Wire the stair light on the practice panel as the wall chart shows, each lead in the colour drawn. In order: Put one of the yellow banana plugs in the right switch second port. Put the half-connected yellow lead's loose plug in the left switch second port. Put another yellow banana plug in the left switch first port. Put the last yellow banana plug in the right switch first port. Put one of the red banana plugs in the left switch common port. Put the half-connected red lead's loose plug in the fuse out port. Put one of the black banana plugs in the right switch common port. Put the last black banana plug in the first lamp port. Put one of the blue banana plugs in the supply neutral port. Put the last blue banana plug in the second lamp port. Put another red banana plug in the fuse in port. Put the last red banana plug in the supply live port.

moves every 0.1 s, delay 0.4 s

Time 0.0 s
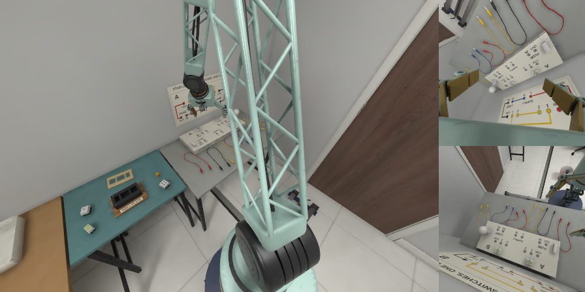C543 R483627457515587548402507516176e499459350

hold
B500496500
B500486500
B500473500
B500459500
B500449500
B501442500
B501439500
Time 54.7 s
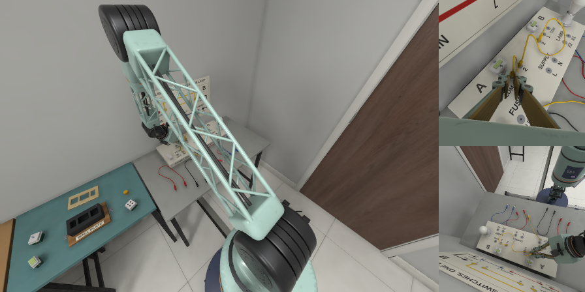C543 R421690463518581555594503466011e439514379

R500500500
R500496497
R500484488500499500500
R502474481498495501500
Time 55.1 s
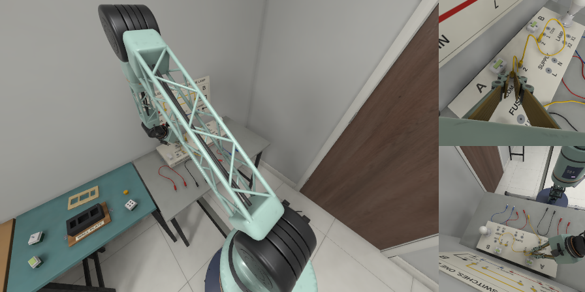C543 R421689463518581555594502466020e439514379

R508470478494487504500
R517473479489482508500
R526477479484482512500
R527483481482485512500
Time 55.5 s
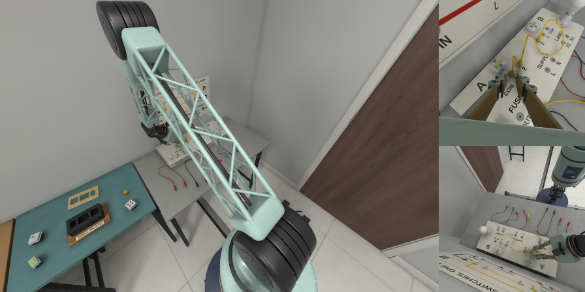C544 R421687461518581555594503466026e439511377

R520491488486492509500
R511498493491497506500
R507501495494500504500
R506500498495500504500
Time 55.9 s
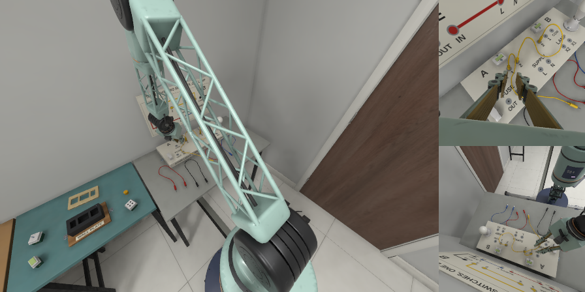C543 R426675452499588548599509486026e456493374

R505498499496500504500
R506500497496500504500
R509500495495500503500
R509499495495500503500
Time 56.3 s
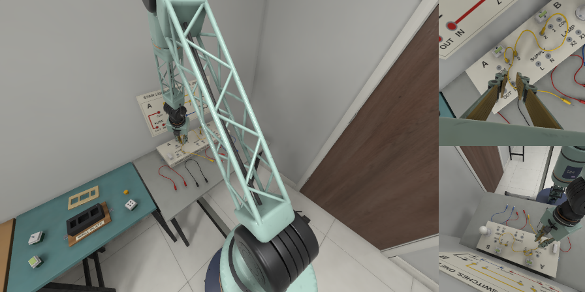C544 R432673449487593535598517491026e469487376

R509499496495500503500
R508499497494500503500
R514499495490496505500
R524499492485490508500
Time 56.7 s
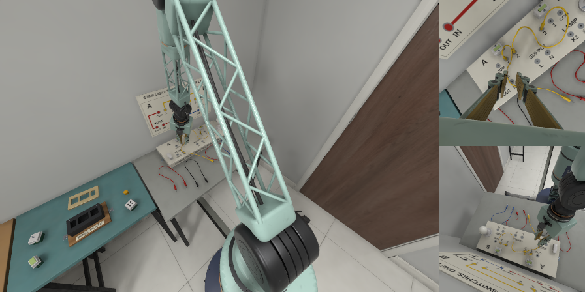C543 R434672448482594529597522490026e474486378

R530499491483483508500
R529500492484477505500
R525501493486474500500
R523503494487474496500
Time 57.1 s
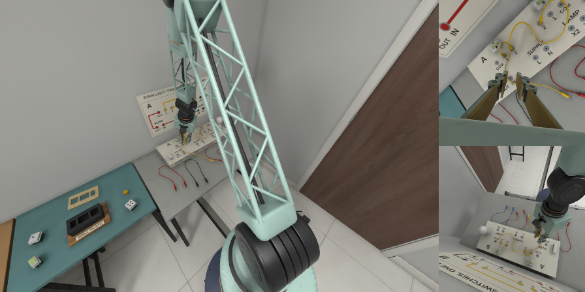C543 R439671446477595521596525490026e481486380

R520505494488475493500
R518506495490475491500
R516506495491475489500
R514507495491475486500
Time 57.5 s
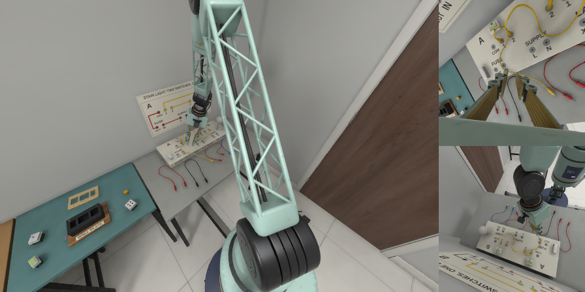C544 R449671443469595493594531511026e494490390

R513508495491476484500
R512509494491477483500
R512509494492478482500
R510511495492478481500
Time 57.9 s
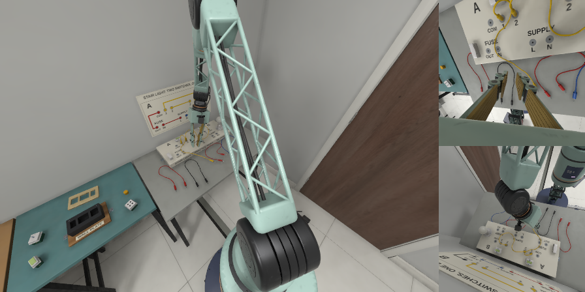C543 R458672440486595471588525539026e491498397

R509512494493478480500
R509514494493479479500
R509515493493480478500
R509517493493480478500
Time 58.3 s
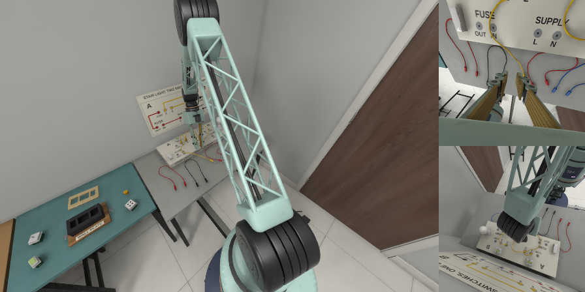C544 R464675438517590460576514564026e478510401

R510519493494485481500
R512521493495491487500
R511520495497496493500
R507515496498498497500
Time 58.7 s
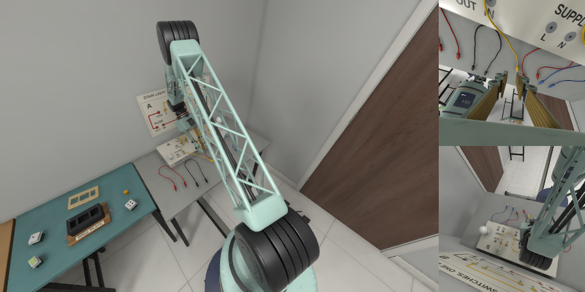C543 R468680436551577461558504582026e461525403

R503509497
R501505499
R500502499500500500500
hold
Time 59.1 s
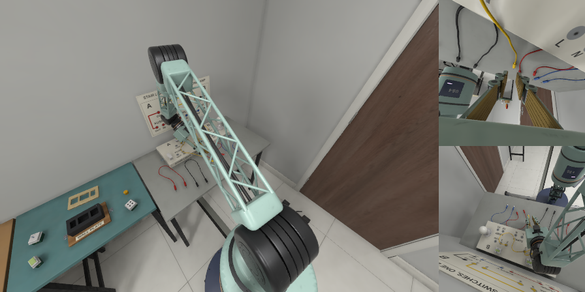C544 R473688434569562464546501589026e451540405

R500500500
hold
hold
hold
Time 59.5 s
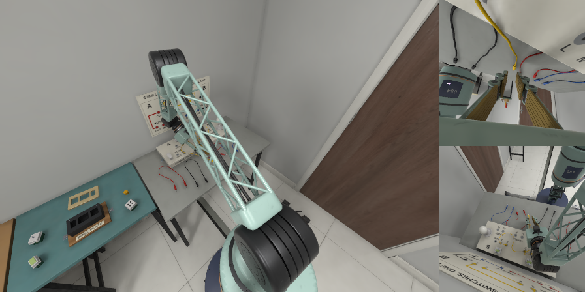C543 R474691433570561464545501589026e450543406

R508509498
R515518496
R516522496
R511518497
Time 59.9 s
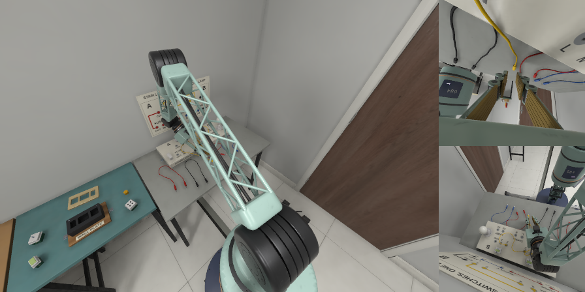C543 R474691433570561464545501589026e450542406

R506514498
R503511499
hold
R501505500500500501474
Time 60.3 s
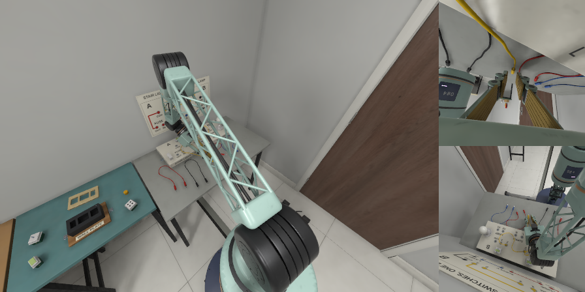C544 R479697432570561463546501589026e451545408

hold
hold
R501504499
hold
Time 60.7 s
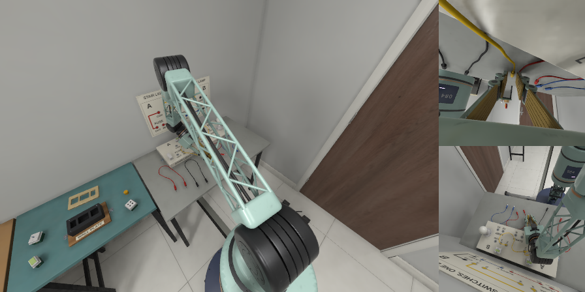C543 R480700432571561464545500589026e451548409

hold
hold
hold
R499493503502501503500
